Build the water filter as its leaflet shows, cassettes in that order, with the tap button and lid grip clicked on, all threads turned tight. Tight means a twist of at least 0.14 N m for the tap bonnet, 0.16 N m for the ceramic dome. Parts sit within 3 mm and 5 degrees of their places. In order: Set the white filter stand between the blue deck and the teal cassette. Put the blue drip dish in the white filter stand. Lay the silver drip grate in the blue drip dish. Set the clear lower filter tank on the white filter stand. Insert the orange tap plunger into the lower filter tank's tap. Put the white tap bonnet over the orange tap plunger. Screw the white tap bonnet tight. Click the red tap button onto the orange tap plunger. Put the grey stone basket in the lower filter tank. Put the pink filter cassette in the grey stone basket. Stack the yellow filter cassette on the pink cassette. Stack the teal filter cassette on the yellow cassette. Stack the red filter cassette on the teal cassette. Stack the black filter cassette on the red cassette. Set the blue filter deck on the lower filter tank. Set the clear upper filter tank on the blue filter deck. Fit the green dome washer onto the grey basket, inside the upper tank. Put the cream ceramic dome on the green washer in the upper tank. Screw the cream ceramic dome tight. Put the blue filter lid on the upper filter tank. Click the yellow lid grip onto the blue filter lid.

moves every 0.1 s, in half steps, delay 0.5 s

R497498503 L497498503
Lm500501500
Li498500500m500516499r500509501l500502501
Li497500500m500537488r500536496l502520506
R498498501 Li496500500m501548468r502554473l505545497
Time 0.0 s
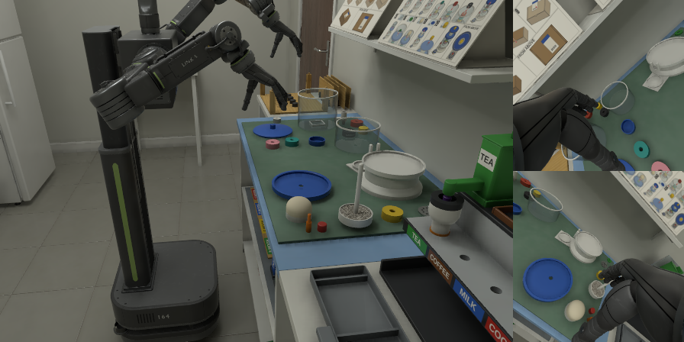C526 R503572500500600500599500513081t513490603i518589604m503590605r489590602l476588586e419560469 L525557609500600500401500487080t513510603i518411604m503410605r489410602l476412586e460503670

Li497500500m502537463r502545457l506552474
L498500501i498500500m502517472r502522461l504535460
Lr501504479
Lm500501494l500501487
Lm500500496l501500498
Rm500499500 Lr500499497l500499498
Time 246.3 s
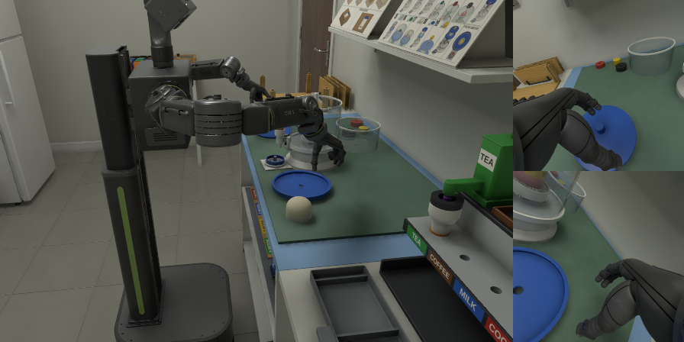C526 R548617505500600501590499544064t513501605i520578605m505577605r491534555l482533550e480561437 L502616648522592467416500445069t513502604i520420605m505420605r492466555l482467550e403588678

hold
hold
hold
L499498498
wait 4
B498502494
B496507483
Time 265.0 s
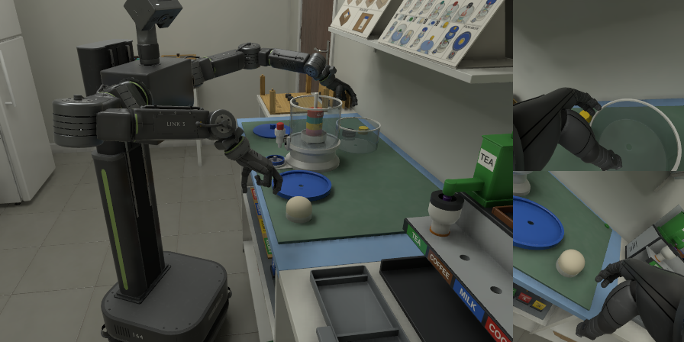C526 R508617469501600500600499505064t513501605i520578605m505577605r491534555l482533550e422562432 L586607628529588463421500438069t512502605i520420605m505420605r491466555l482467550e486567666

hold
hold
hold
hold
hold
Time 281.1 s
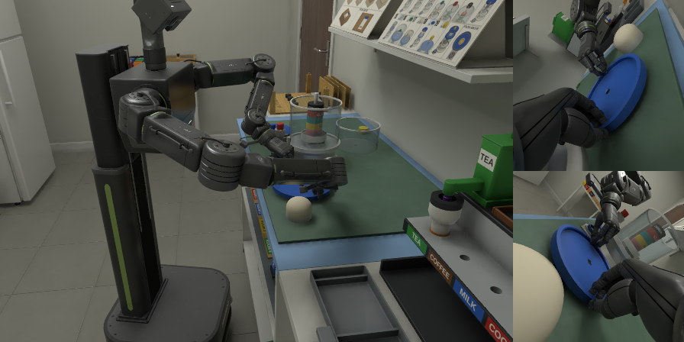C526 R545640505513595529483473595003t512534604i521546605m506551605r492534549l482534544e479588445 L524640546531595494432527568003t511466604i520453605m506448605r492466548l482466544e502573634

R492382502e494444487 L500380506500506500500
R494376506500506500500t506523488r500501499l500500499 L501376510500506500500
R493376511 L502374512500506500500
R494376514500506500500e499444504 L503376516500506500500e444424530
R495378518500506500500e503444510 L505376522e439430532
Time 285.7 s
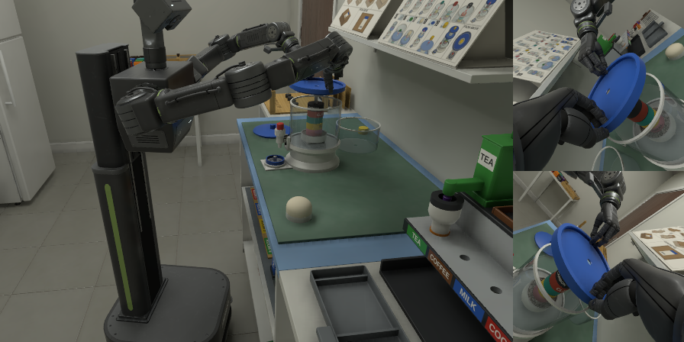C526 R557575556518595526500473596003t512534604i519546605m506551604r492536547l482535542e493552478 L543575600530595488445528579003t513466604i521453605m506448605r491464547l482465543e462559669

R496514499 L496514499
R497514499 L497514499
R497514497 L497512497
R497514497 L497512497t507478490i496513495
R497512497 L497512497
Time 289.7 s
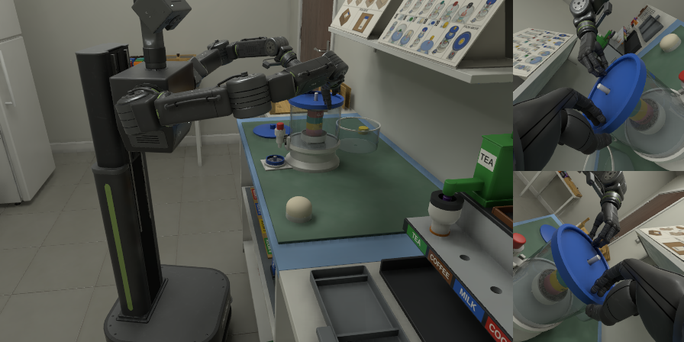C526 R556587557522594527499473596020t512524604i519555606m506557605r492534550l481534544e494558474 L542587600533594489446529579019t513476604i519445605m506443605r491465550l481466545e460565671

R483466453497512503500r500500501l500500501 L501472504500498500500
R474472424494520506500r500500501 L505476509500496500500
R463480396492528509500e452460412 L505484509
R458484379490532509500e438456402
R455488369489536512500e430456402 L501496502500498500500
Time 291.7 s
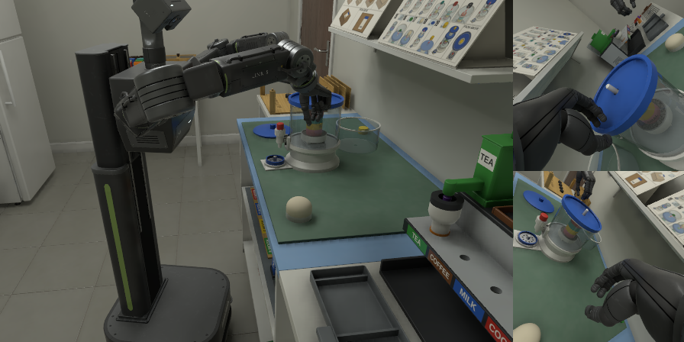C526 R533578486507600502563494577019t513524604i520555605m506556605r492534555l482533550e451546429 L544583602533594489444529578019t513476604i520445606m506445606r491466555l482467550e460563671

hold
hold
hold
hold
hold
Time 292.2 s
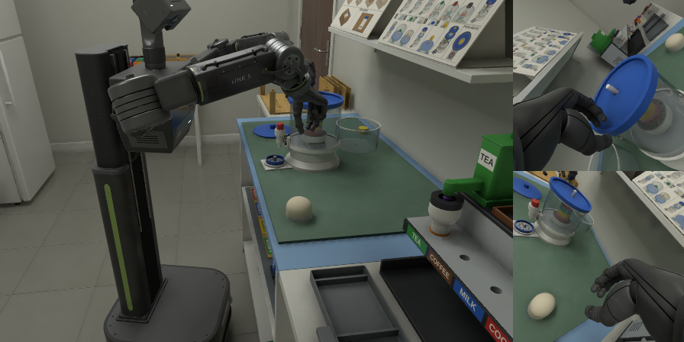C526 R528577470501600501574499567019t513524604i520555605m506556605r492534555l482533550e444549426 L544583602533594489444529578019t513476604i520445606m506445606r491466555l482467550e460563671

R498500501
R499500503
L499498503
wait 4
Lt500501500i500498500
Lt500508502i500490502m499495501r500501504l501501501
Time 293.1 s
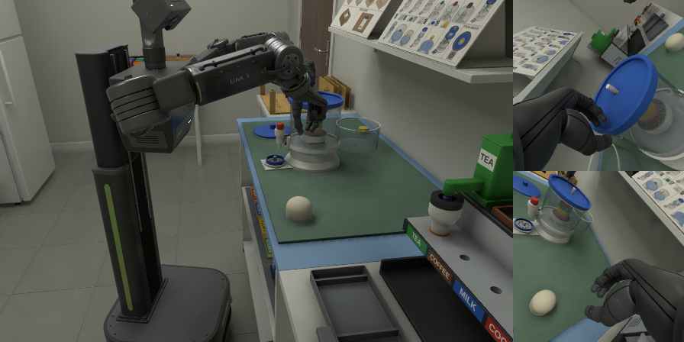C526 R528577470500600500574500567019t513524604i520555605m506556605r492534555l482533550e444549426 L544583602533594489444529578019t513476604i520445606m506445606r491466555l482467550e460563671

Lt500520502i499478502m499483502r500499521l501503511
Lt500529499i498472499m498476501r498477543l499492532
Lt500526497i498476497m498475500r497449542l494465540
Lt500517497m499480498r498449526l493447526
Lm499488498r500468507l495455507
Lr501485498l498474494
Lr500492498l500489495
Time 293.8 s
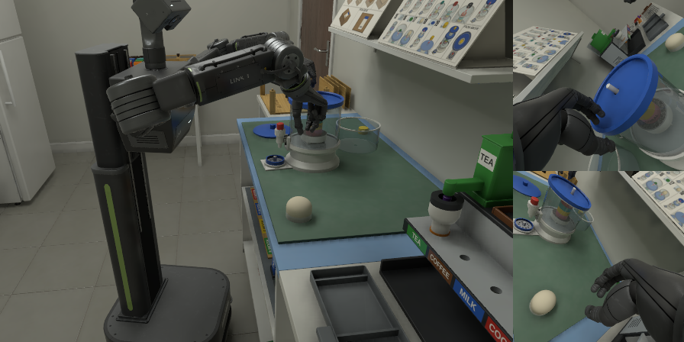C526 R528577470500600500574500567019t513524604i520555605m506556605r492534555l482533550e444549426 L544583602533594489444529578053t512493606i519425608m505430608r491466577l483470563e460564671

L502500508501498502500t500491501i500507501m500505500r500502498l501510503
L512498524499492504500t500489501i500513501m500511500r500511500l501510504
L526500542500486506500t500487501i500513501m500512500r500512500l501508504
L541504558498480507500t500488500i500511500m500511500r500512500l500506501
L556520564498476507500t500488500i500511500m500512500r500512500l500510501
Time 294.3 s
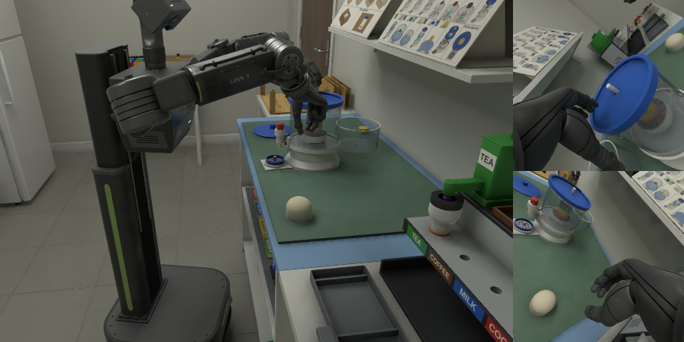C526 R528577470500600500574500567019t513524604i520555605m506556605r492534555l482533550e444549426 L544583602533594489444529578080t512510603i518411604m503411605r490413603l476415587e460564671

L568544563499470509500t500488500i500510500m500512500r500512500l500512500
L577568553497466509500t500489500i500510500m500512500r500510500
L581588540497464509500t500497500i500501500m500501500r500504500l500501499e544492480
L580598529497464509500t501489498i500506499m500502499r500503500l500501500e554488473
L577602520497466509500t500499500i500503500m500504500
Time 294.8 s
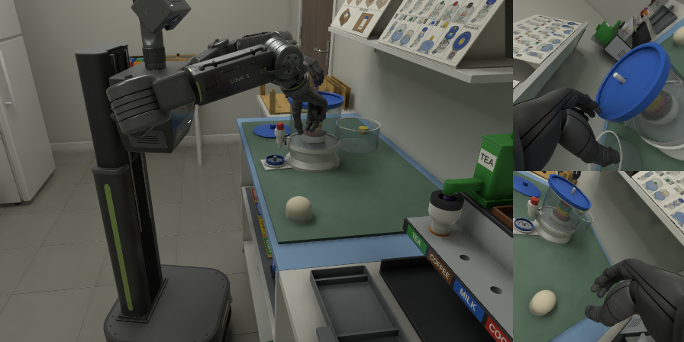C526 R528577470500600500574500567019t513524604i520555605m506556605r492534555l482533550e444549426 L550584610530595491436527572053t513493605i518429606m503426606r489428602l477429593e461563670

L571600513496468508500t500495499i500505499m500504499
L561590508495470506500t501487497i500509498m500506499r500501500
L552578505497474505500t500501500i500501500m500501500
L540562502497480503500i500497501
L530546501499486503500e533514479
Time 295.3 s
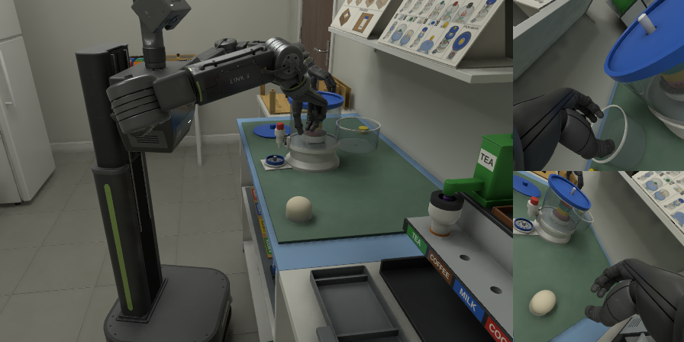C526 R528577470500600500574500567019t513524604i520555605m506556605r492534555l482533550e444549426 L565600618524597495420523555030t513480604i518439605m503436605r489438602l477437592e470562666

Le519512488
hold
hold
hold
hold
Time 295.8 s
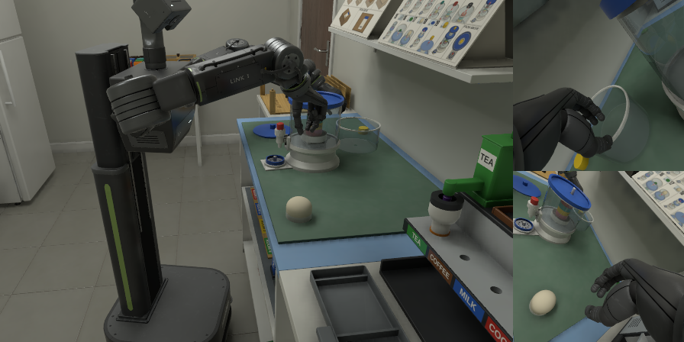C526 R528577470500600500574500567019t513524604i520555605m506556605r492534555l482533550e444549426 L576615619521598497411520541028t513480604i518440606m503439605r490439602l477437592e479563661

L497516499499500498500
L497536499
L497558499499498498500
L497570499
L497574499
L498570501
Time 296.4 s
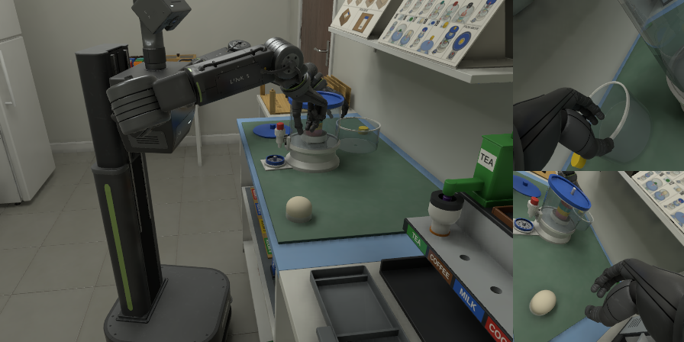C526 R528577470500600500574500567019t513524604i520555605m506556605r492534555l482533550e444549426 L577617619521598497410520539030t513481604i518439606m503439605r490439602l477437592e480564660

L498558501
L498544501t500498500i500504499m500503500r500503500l500502500
L497526499t500496500i500506499m500505500r500505500l500504500
L497514499i500506500r500505500l500504500
L497506499t500497500m500505500r500505500l500505500
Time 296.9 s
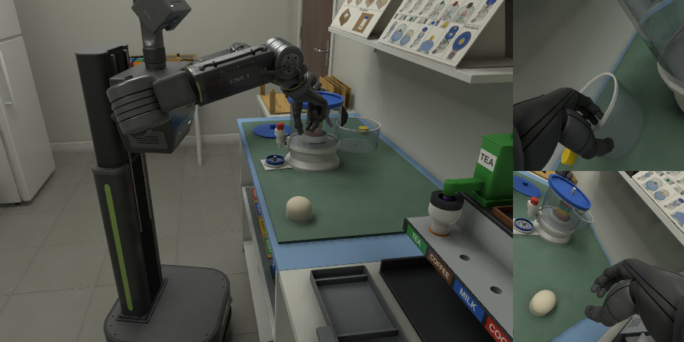C526 R528577470500600500574500567019t513524604i520555605m506556605r492534555l482533550e444549426 L577628619521598497410521538030t513481604i518439606m503439605r490439602l477437592e482569659

Lt500497500i500504500m500505500r500505500l500505500
Lt500497500i500505500m500505500r500505500l500505500
Lt500497500i500505500m500505500r500505500l500505500
Lt500497500i500505500m500505500r500505500l500506500
Lt500497500i500505500m500505500r500505500l500506500
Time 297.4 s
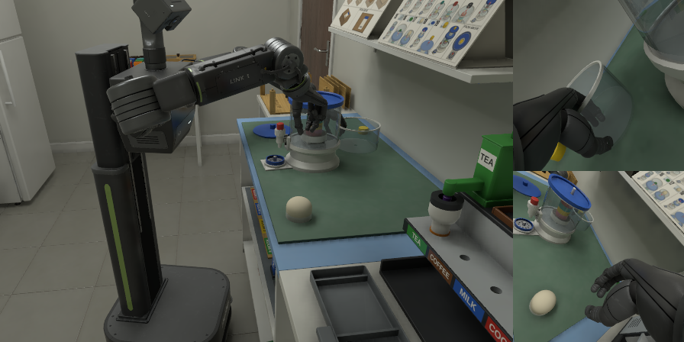C526 R528577470500600500574500567019t513524604i520555605m506556605r492534555l482533550e444549426 L577636619521598497410521538021t513478604i518445605m503443605r490443602l477441592e483571658

Lt500496500i500505500m500505500r500505500l500506500
Lt500496500i500505500m500505500r500506500l500500499
Lt500496500i500505500m500505500l500498500
L496498501t500496501i500501500
Lt500496500i500501499
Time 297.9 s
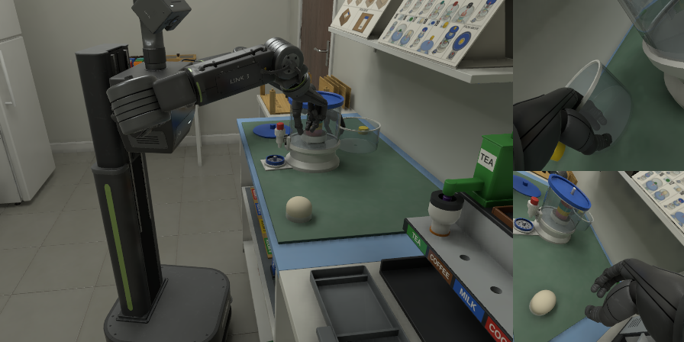C526 R528577470500600500574500567019t513524604i520555605m506556605r492534555l482533550e444549426 L577636619522598497410521538011t513474604i518451605m503451605r489451602l477449592e483571658

Lt500496498i499505498m500501499r500505500l500501500
Lt501488495i499509497m500503498
Lt502480491i499511495m501504497r501505498l501502499
Lt502478491m501504498r501505498
Lt502480493i499508497
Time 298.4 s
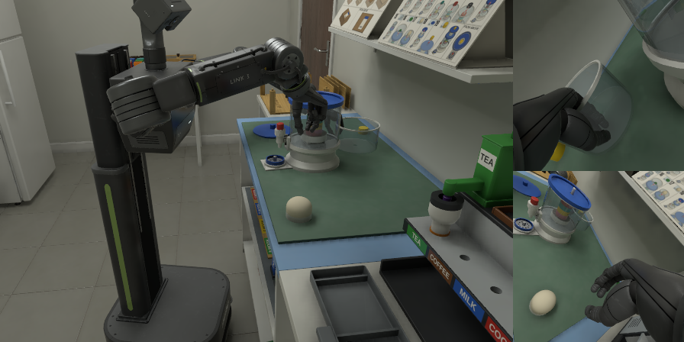C526 R528577470500600500574500567019t513524604i520555605m506556605r492534555l482533550e444549426 L577636619521598497410521538001t513470605i518455606m503458605r489457603l476450592e483571658

L498494501t502479491i499509496m500504498r501504498
L498476501i499510496m500505498r501506497
L497452505
L488426516497496499500t501482493i498508496m500504498r501505498l500499500e478474515
L479408527497492499500t500484494i498507497m500502499
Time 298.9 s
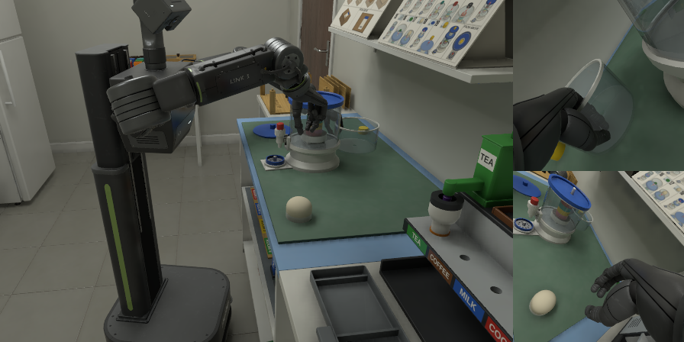C526 R528577470500600500574500567019t513524604i520555605m506556605r492534555l482533550e444549426 L577636619521598497410521538000t513469604i518459605m504459604r489459603l477452591e483571658

L464392540499488498500t501482493i498508497m500503498r502505498
L454382546499486498500t501479491i499509496
L443374545500484500500t501478491i499510496m500504498
L435372539500486500500
L429370528500490500500t501479491
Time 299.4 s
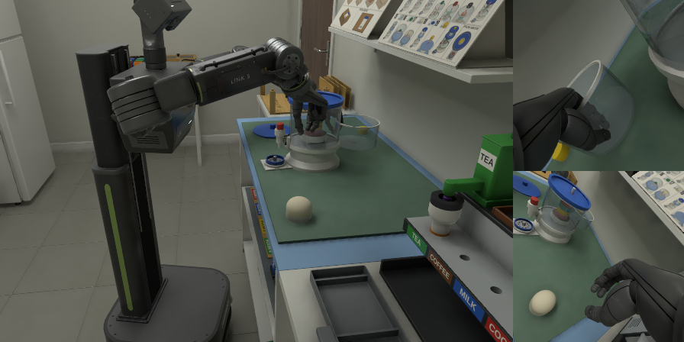C526 R528577470500600500574500567019t513524604i520555605m506556605r492534555l482533550e444549426 L576629621521598497410521537000t514470604i518458605m504460604r489460603l477452591e480568661

L424370517
L418372507499500498500
L415374497501506497500
L412378486502514499500
L409384472500522500500
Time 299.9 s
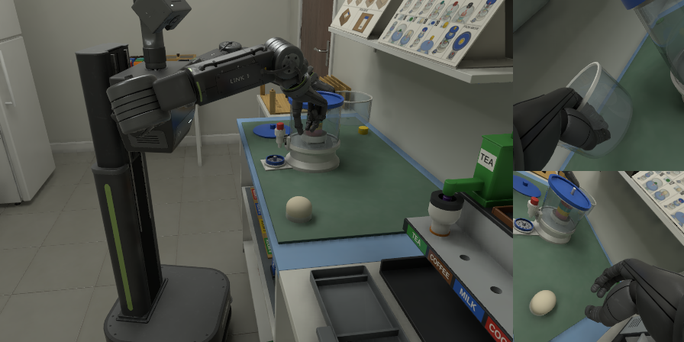C526 R528577470500600500574500567019t513524604i520555605m506556605r492534555l482533550e444549426 L567607629521598498406521529000t514469604i516458605m504460604r489461603l477451591e466565668

L412396448500528500500
L417412423500530500500e492482500
L426434397500528500500e505470494
L437454379500526500500e517460488
L448472367500520500500e528454483
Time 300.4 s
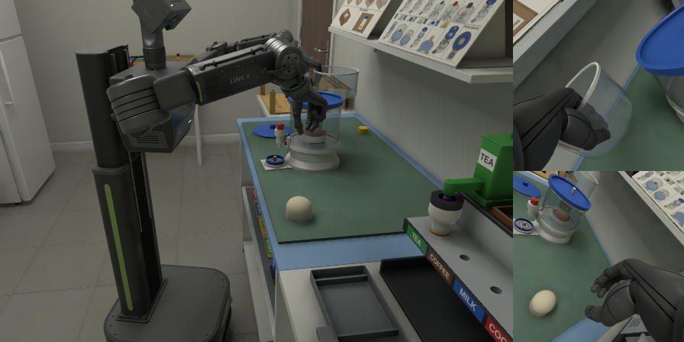C526 R528577470500600500574500567019t513524604i520555605m506556605r492534555l482533550e444549426 L551583630522598498407521531000t514469604i516458605m504460604r490461603l477451591e457566672

L456486365500516500500e537452478
L464496371499512498500e540450473
L470502384499510498500
L477508405
L483510426
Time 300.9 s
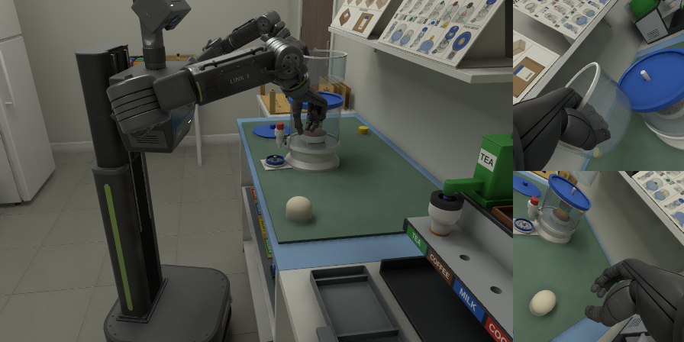C526 R528577470500600500574500567019t513524604i520555605m506556605r492534555l482533550e444549426 L537568613521598494414521547000t514469604i516458605m504460604r490461603l477451591e457561671

L488508454497504499500
L493504477497502499500t500480491r501504497
hold
hold
hold
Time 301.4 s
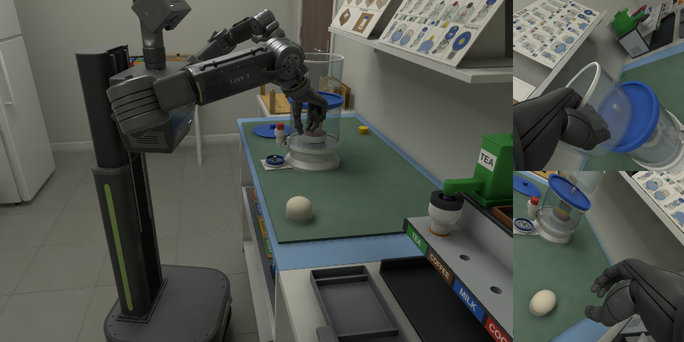C526 R528577470500600500574500567019t513524604i520555605m506556605r492534555l482533550e444549426 L531568590520598494418520553000t514469604i516458605m504460604r490461603l477451591e465552666

hold
L497498499
L499500496
L498502494
L500504492t499479491r501503498
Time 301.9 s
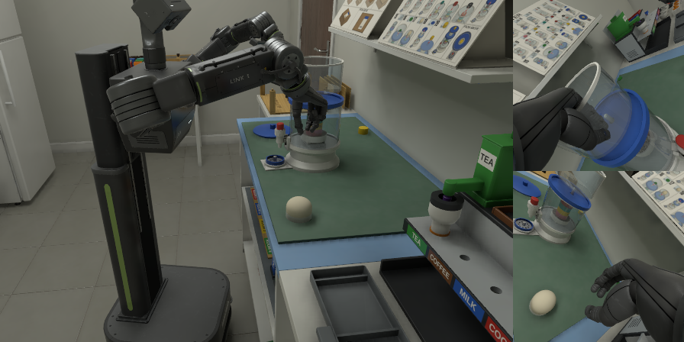C526 R528577470500600500574500567019t513524604i520555605m506556605r492534555l482533550e444549426 L530569586520598493418521554000t513469604i516458605m504460604r490461602l477451591e466551665

L500506492
L500506494
L499508496
L497508497
L496510499
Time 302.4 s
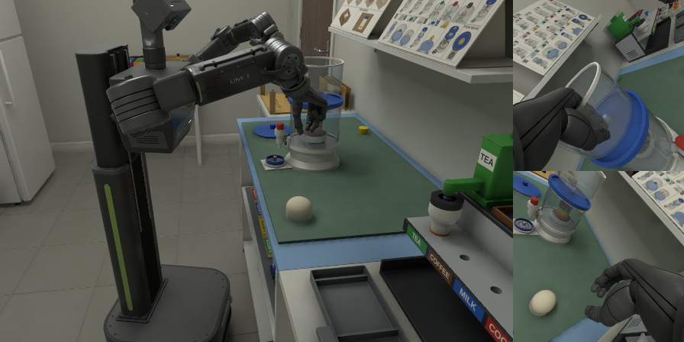C526 R528577470500600500574500567019t513524604i520555605m506556605r492534555l482533550e444549426 L530570585520598493418521553000t513469604i516458605m504460604r490461602l477451591e466551665

L496510499
L498512501
L498512501
L498512501
L496512501
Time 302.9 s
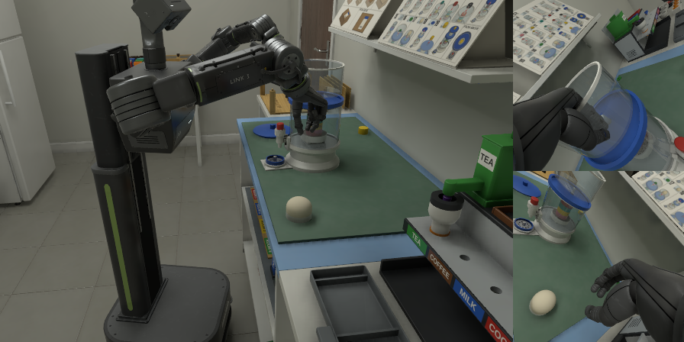C526 R528577470500600500574500567019t513524604i520555605m506556605r492534555l482533550e444549426 L530572584520598493418521553000t513469604i516458605m504460605r490460602l477451591e467552665

L496512501m500505497r500503498
L496512501
L498512501
L498512501
L498510501
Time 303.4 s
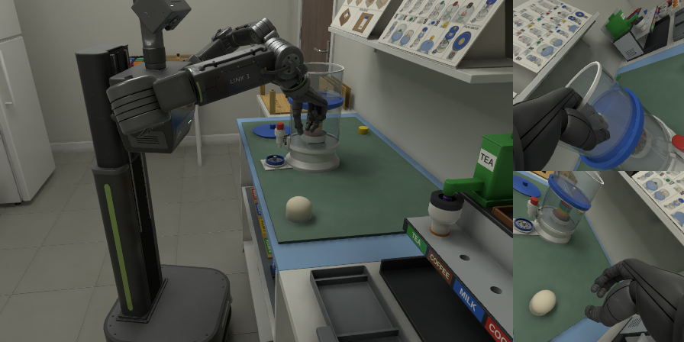C526 R528577470500600500574500567019t513524604i520555605m506556605r492534555l482533550e444549426 L530575584520598493418521554000t513469604i516458605m504460605r490460602l477451591e467553665

L498510501
L497508499
hold
hold
L496500501
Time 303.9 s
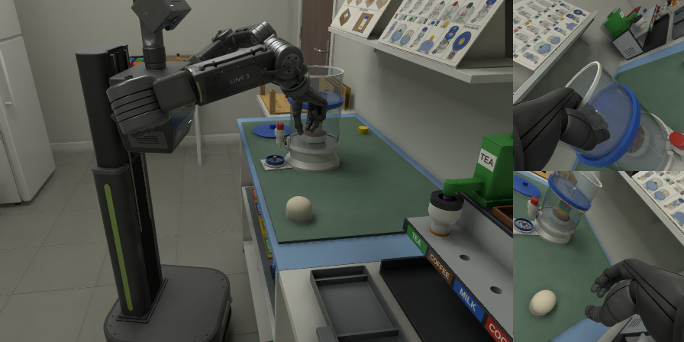C526 R528577470500600500574500567019t513524604i520555605m506556605r492534555l482533550e444549426 L530578584520598493418521554000t513469604i516458605m503460604r489460602l477451591e467554666

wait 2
L498500501
Lt500489496i500505498m500502499r500501500
Lt500499500i500501500m500501500r500501500
Lt500501500i500499500m500499500r500499500l500499500
Lt500502500i500498500m500498500r500498499l500498500
